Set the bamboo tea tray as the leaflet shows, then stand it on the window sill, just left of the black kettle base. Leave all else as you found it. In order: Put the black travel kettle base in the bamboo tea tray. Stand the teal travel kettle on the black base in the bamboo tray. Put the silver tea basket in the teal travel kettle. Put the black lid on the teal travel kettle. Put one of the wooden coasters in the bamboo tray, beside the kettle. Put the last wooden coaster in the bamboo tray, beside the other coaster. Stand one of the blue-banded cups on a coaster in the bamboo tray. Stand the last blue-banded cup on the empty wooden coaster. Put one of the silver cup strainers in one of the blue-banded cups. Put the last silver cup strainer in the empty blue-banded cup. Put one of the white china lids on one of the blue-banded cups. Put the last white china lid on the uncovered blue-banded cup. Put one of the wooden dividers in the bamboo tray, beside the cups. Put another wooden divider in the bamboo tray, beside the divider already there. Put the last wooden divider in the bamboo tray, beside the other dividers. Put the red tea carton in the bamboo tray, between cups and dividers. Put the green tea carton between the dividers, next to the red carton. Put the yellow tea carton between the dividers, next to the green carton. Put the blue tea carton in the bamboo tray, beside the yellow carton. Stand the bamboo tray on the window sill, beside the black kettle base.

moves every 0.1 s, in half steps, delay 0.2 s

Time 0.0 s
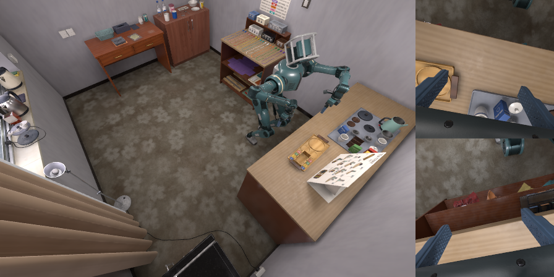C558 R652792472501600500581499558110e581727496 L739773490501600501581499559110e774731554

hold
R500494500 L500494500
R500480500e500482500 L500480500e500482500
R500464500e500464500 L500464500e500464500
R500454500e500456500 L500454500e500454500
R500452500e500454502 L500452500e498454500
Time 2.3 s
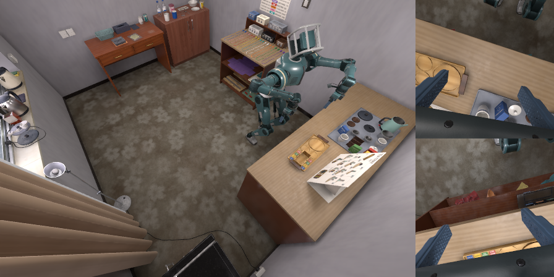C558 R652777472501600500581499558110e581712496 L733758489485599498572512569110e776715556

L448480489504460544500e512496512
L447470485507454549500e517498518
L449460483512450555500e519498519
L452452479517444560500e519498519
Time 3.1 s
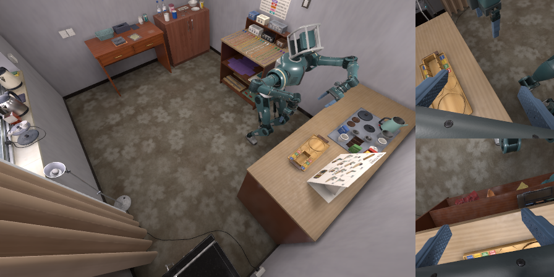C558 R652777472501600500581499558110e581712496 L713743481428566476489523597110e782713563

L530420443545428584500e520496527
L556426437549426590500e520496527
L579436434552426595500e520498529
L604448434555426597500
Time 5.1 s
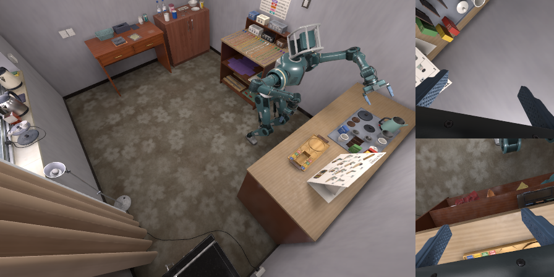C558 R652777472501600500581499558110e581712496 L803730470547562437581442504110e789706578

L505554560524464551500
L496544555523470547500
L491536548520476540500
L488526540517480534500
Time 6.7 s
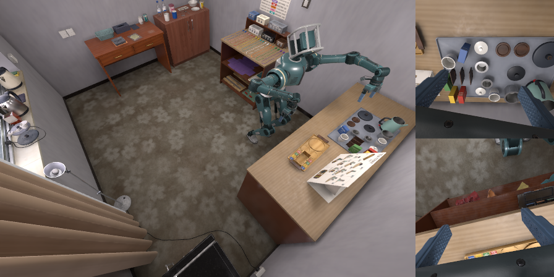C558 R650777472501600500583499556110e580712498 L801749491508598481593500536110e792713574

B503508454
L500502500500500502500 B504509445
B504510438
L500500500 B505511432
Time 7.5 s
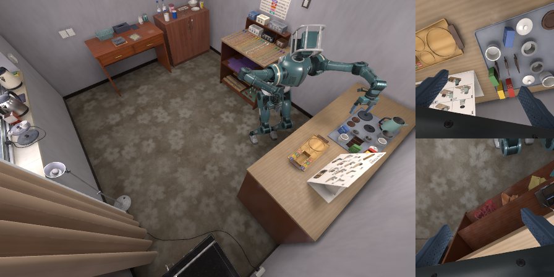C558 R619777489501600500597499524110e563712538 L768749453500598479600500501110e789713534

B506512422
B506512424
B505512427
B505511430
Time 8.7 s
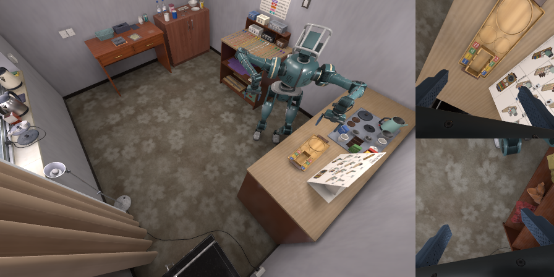C558 R590777531501600500596499470110e566712602 L698749424490598482587500450110e758713483

B501502500
B503505500
B505506500
B504505500
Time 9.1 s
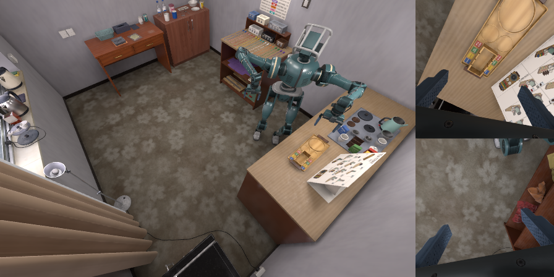C558 R590777531501600500595499470110e567712602 L698749423489598482586500449110e758713482

B502503500
hold
B500500500
B501501500
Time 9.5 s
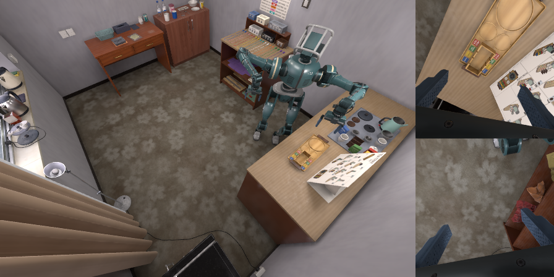C558 R591777529501600500595499470110e568712600 L700749422489598482586500449110e760713480

B502502500
B502503500
B502503500
B502504500
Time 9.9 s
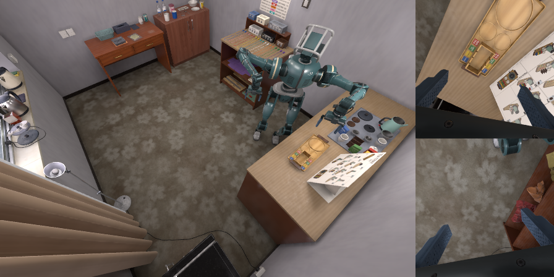C558 R592777528501600500595499470110e569712600 L700749421489598482586500449110e760713480

B503504500
B503504500
B503504500
B503504500
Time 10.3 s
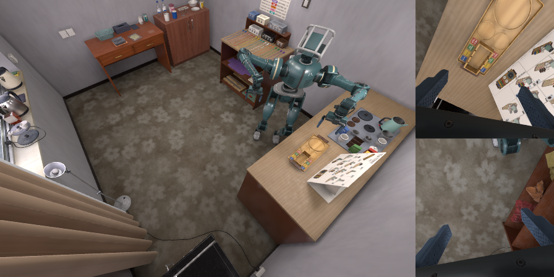C558 R593777527501600500595499470110e570712598 L701749419489598482586500449110e761713478

B503504500
B503504500
B502503500
B502503500
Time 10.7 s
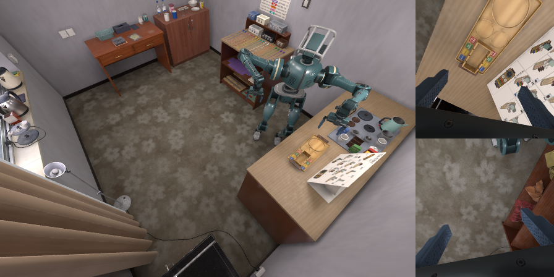C558 R594777525501600500595499470110e571712596 L703749417489598482586500449110e763713476

B502503500
hold
B501501500
hold
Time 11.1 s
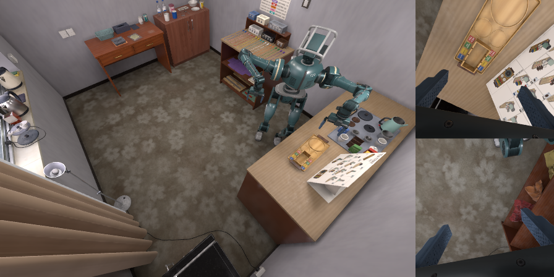C558 R595777524501600500595499470110e572712595 L704749416489598482586500449110e763713475

hold
hold
L526498514500494500460
L555500530502490500460
L579508541502486500460
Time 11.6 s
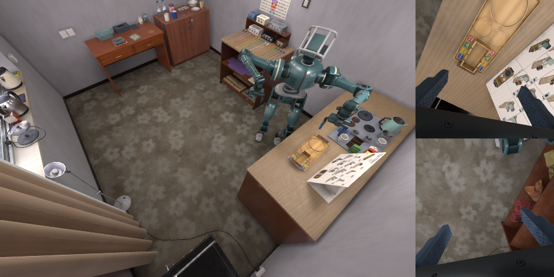C558 R595777524501600500595499470110e572712595 L704749417490598482586500450110e766713475

L588518548504482497460
L592524551504482497460
L595528553504482497461e593516541
L594530551504482499500e586516546
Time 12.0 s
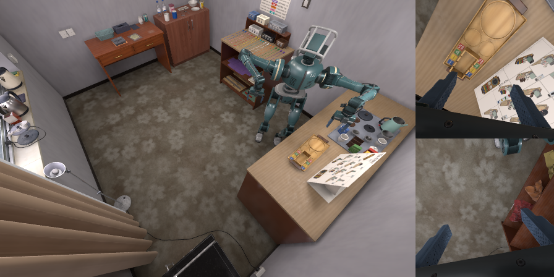C558 R595777524501600500595499470110e572712595 L721752426492598483592500460075e786716481

L592530551506482499500
L592530551506482497500
L592530551504482497500
L592532551504482499500
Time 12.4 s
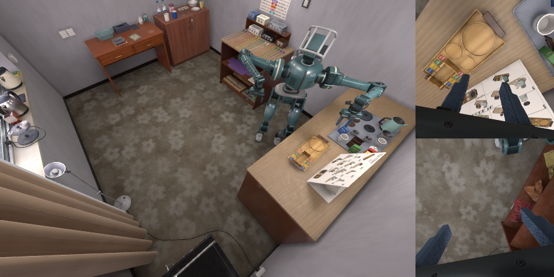C558 R595777524501600500595499470110e572712595 L742758438495599484596501473041e805721492

L592532549504482499500
L592532549504482499500
L588532552504482499500
L588534552506482499500
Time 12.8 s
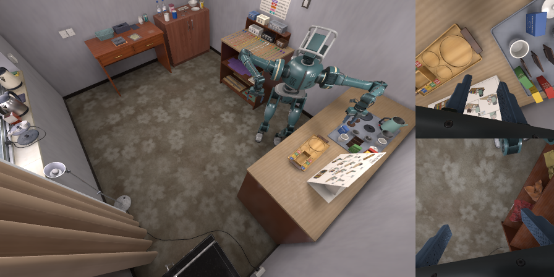C558 R595777524501600500595499470110e572712595 L762765449498599486599501487041e819731507

L590534550506482499500
L592534549504482497500
L588534550504482499500
L588534552504482499500e516548585
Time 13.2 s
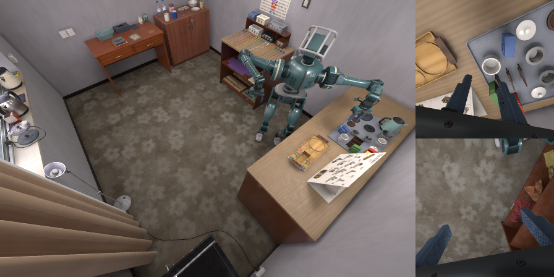C558 R595777524501600500595499470110e572712595 L782772460499599489600501501041e827741525

L590534552504482499500
L588536550504482499500
L588536550504482499500e502510583
L588536550504484499500e500492583
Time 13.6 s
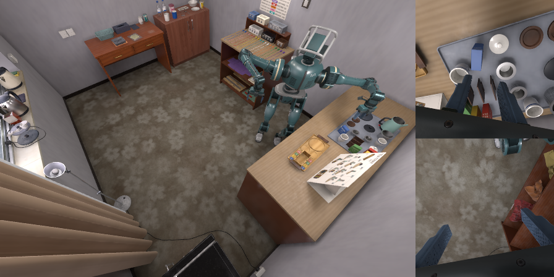C558 R595777524501600500595499470110e572712595 L801780472501600491599501514041e830750544

L590536550504484499500e495500576
L588534548502482502500
L588536548502482502500
L588538550504482499500
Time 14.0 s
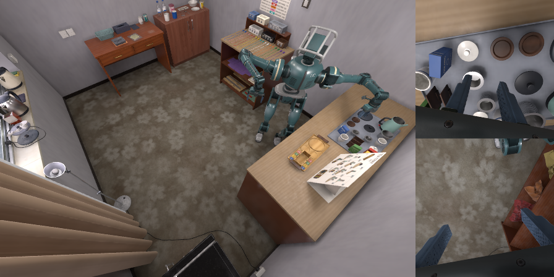C558 R595777524501600500595499470110e572712595 L821788483501600494596500527041e829751560

L588538550504482499500e488512542
L588538550502482500500
L588538548502482502500
L586540550504482501500
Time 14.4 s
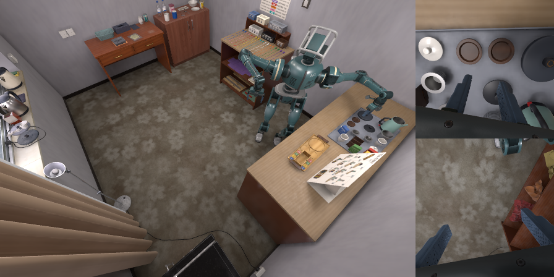C558 R595777524501600500595499470110e572712595 L840796494501600497592501540041e826753570

L584540546502484500500
L577540543502486500500e497510505
L568538539502486500500
L550532527502490500500
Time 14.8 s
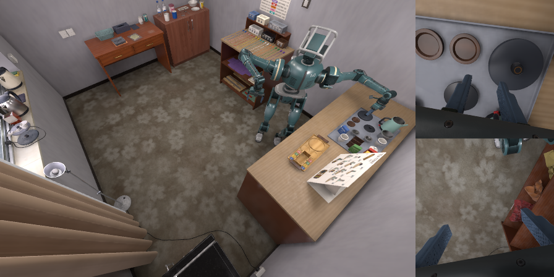C558 R595777524501600500595499470110e572712595 L859805505500600499586501551041e825753572

L533524517502492500500
L515514508
hold
L500500500
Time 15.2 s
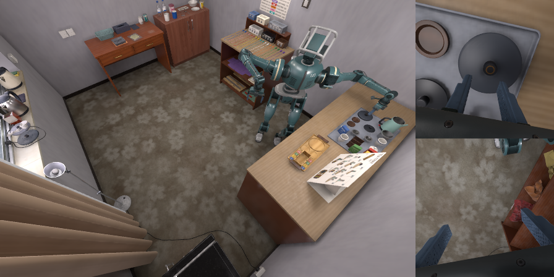C558 R595777524501600500595499470110e572712595 L869812511500600500582500557041e825754571

hold
L500502502
L495510509500500498500
L490520516
L492528513
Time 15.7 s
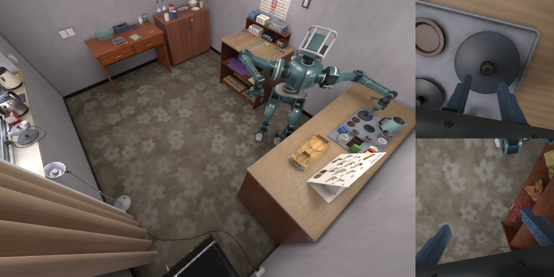C558 R595777524501600500595499470110e572712595 L869812511500600500582500557041e825755572

L495534509
L498530502
L500520500500500498500
L500510500
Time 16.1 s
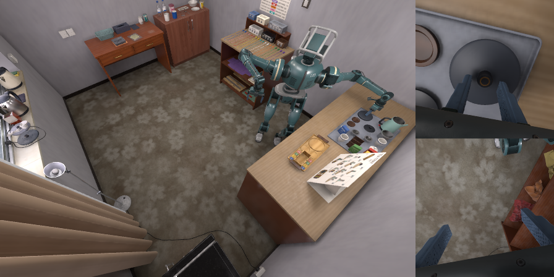C558 R595777524501600500595499470110e572712595 L868819514501600500582499557041e824756574

hold
hold
L500500500500500500478
hold
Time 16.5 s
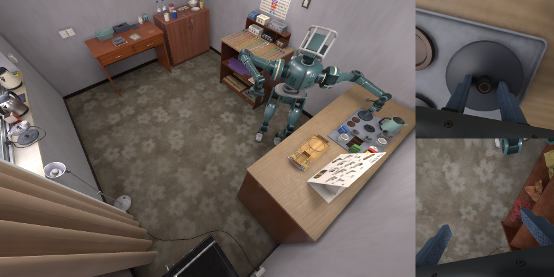C558 R595777524501600500595499470110e572712595 L868821514502600500582499557041e824757574

hold
hold
hold
hold
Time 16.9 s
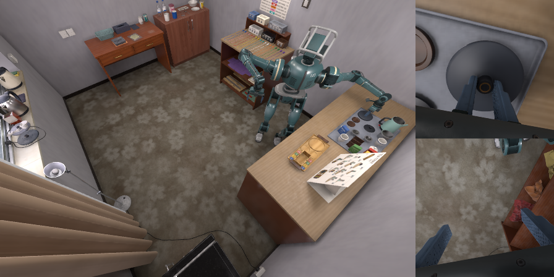C558 R595777524501600500595499470110e572712595 L868821514502600500582499557024e824757574

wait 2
L493476497
L485450492e499492506
L461436479
L436434465
L421444455
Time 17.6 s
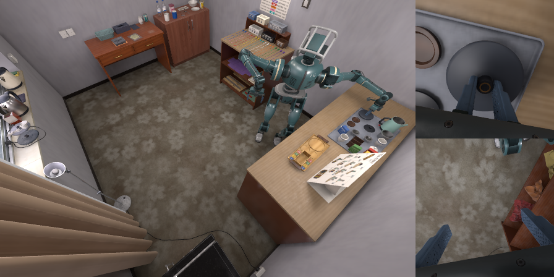C558 R595777524501600500595499470110e572712595 L865814512502600500582499558024e824755576

L414456452500500502500
L410466448e509498478
L407474447e510502472
L407478447e513498462
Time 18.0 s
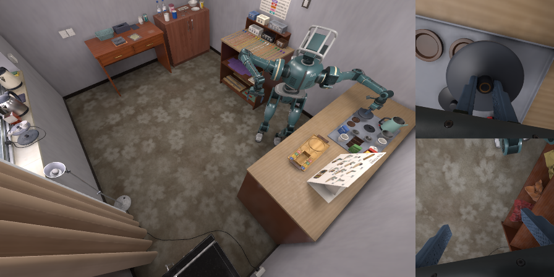C558 R595777524501600500595499470110e572712595 L848802502502600500582499558024e825753573

L405482447e514496456
L403486447e514494445
L405488447e513492439
L405490447e512488432
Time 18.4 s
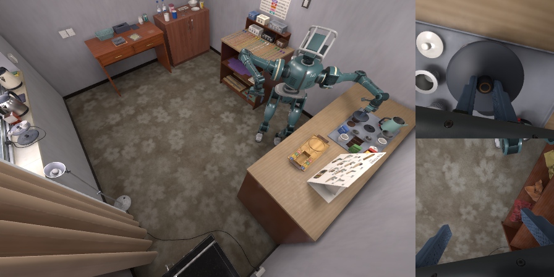C558 R595777524501600500595499470110e572712595 L827798491502600500582499558024e828752564

L407492447e509486424
L405494447
L405496447
L406500449500502502500
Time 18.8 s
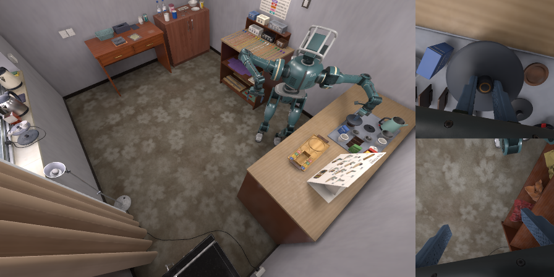C558 R595777524501600500595499470110e572712595 L806796479502600500582499558024e830749547

L405500447
L405502445
L405504445
L407506447
